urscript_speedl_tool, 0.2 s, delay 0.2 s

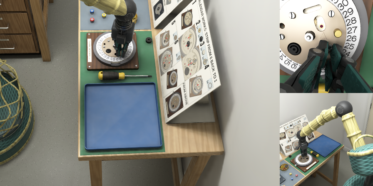R 17 1341 1034, -2 100 -2, 98 1 -18, 8. Camera 1396, 6 85 53, 100 -7 0

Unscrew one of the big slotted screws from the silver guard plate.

speedl(in_tool([0.007, 0.034, -0.005, -0.05, -0.01, -2.04]), a=5)
rq_move(255)
